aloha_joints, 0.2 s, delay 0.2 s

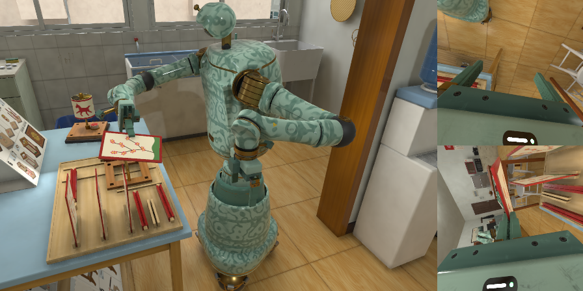R joints 84 9 -77 81 -79 41 31, 513 192 265, -2 94 -34, 13 -33 -93, 3. L joints 119 122 -102 134 129 -123 55, 239 486 175, 1 -1 -100, 0 100 -1, 110. Torso joints 269. Base. Camera 581 1118 717, -33 -81 -48, -93 37 2
[2.080, 2.128, -1.775, 2.337, 2.254, -2.152, 0.968, 1.00, 1.475, 0.153, -1.344, 1.407, -1.383, 0.708, 0.545, 0.02, 0.269, 0.000, 0.000, 0.000]

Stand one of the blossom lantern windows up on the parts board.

[2.080, 2.129, -1.775, 2.337, 2.254, -2.152, 0.968, 1.00, 1.418, 0.093, -1.353, 1.372, -1.447, 0.659, 0.132, 0.00, 0.269, 0.000, 0.000, 0.000]
